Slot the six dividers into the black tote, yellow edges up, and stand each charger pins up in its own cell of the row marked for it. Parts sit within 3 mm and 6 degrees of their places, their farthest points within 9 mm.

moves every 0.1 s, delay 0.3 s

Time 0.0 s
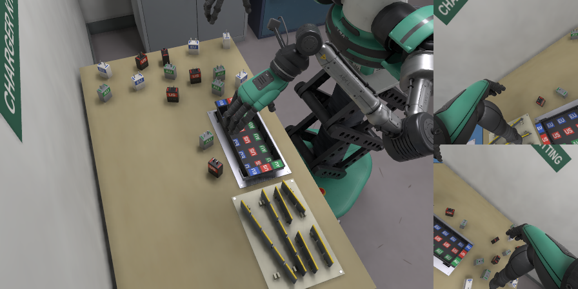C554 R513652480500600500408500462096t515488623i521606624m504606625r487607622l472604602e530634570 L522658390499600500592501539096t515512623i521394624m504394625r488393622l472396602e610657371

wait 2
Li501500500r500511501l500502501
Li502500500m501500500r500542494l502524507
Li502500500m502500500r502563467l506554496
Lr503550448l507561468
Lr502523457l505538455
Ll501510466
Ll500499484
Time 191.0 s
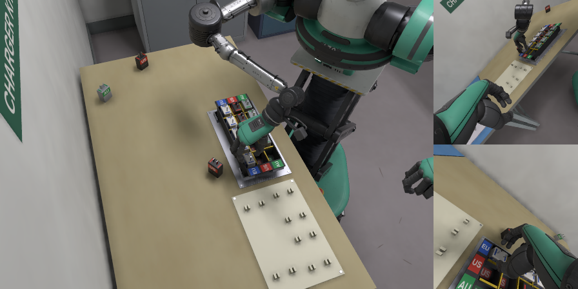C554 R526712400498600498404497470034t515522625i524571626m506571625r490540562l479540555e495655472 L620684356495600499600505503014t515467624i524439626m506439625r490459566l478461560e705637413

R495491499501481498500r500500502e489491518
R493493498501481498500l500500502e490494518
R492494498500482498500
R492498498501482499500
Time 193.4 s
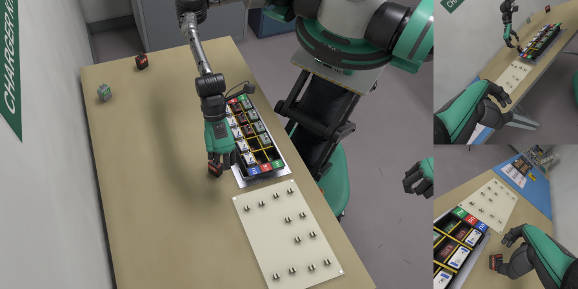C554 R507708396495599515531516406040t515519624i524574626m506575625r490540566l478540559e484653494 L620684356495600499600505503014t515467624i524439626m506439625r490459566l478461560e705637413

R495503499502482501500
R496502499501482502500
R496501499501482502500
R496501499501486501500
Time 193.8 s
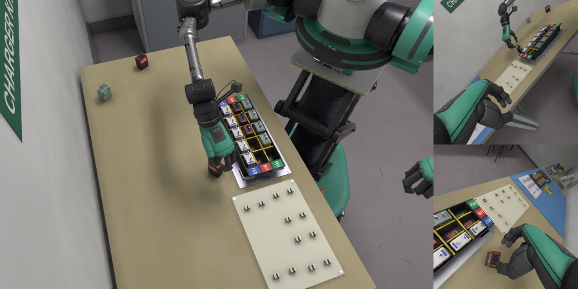C554 R505709395490598515556518419040t515519624i524574626m506575625r490540566l478540559e485655490 L620684356495600499600505503014t515467624i524439626m506439625r490459566l478461560e705637413

R496502499501491501500
hold
R499500501500499500500
hold
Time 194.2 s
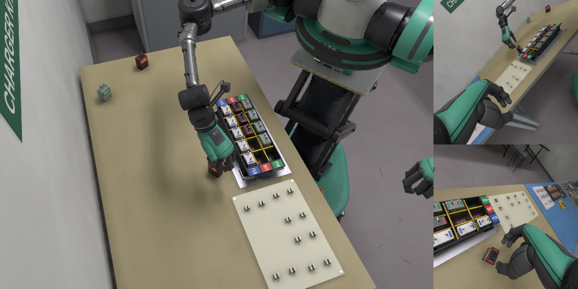C554 R503710395485598514573520434040t515519624i524574626m506575625r490540566l478540559e487656486 L620684356495600499600505503014t515467624i524439626m506439625r490459566l478461560e705637413

hold
R502507503500501500500
R504514505501502500500e499501503
R503517505
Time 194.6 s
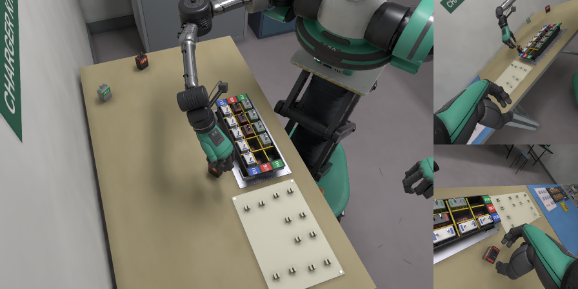C554 R503710395484598514574521436040t515519624i524574626m506575625r490540566l478540559e487657485 L620684356495600499600505503014t515467624i524439626m506439625r490459566l478461560e705637413

R501515502t500503500i500496500m500497500
R500513501t500505500i500494500m500495500
R500508500t500505500i500493500m500495500
Rt500505500i500493500m500495500
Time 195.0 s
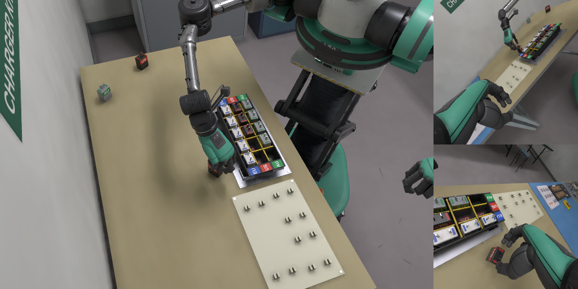C554 R504716396485598515573521435040t515519624i524574626m506575625r490540566l478540559e487657486 L620684356495600499600505503014t515467624i524439626m506439625r490459566l478461560e705636413

Rt500504500i500493500m500495500
Rt500505500i500498500m500495500
R500500500t500500499m500495500
Rt500503499i499495499m500499499
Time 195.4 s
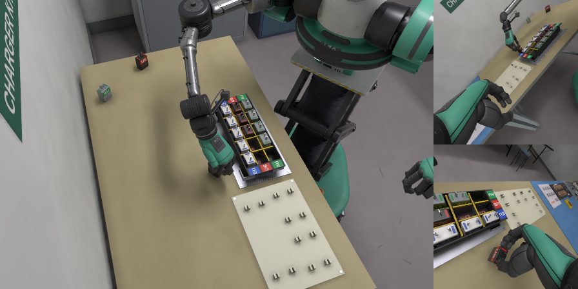C554 R504719396485598515573521435028t515525625i524566626m506568625r490540566l478540559e487659486 L620684356495600499600505503014t515467624i524439626m506439625r490459566l478461560e705637413

Rt501508498i499493498m500498498r500500499l501500499
Rt501513497i499492498m500497498r500500497l501500497
Rt501515497m500495499
R500497500r500500497l501500497
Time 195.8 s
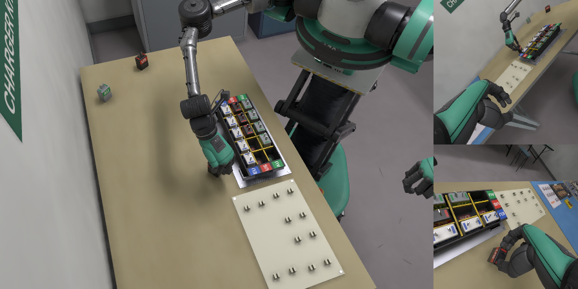C554 R504719396485598515573521435026t515524624i524564626m506566625r490540566l478540559e487659486 L620684356495600499600505503014t515467624i524439626m506439625r490459566l478461560e705637413

R500487500500502500500t502513497i499492498r500500497
R502474501500506500500m500495498l500500498
R509462505500510500500r500500497l500500498
R518456510500514500500e493478514
